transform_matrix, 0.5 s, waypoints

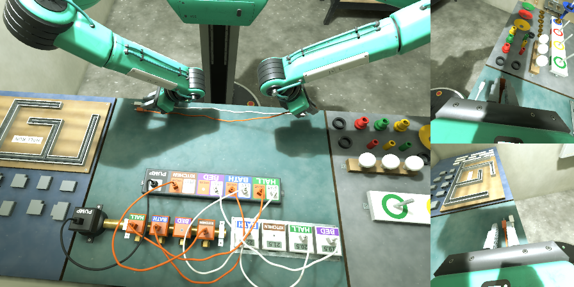R 386 -219 61, -4 -82 -57, -100 5 0, 19. L 418 308 127, -9 71 -70, 98 18 6, 12. Base. Camera 858 50 747, -44 -3 -90, -7 100 0
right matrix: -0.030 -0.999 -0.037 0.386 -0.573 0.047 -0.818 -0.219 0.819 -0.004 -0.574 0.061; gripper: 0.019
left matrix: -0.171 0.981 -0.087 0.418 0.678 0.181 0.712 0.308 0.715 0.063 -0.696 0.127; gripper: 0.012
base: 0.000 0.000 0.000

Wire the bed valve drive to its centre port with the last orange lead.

right matrix: -0.033 -0.998 -0.048 0.385 -0.567 0.058 -0.822 -0.226 0.823 0.000 -0.568 0.020
left matrix: -0.172 0.981 -0.086 0.417 0.677 0.181 0.713 0.307 0.716 0.064 -0.696 0.127; gripper: 0.000
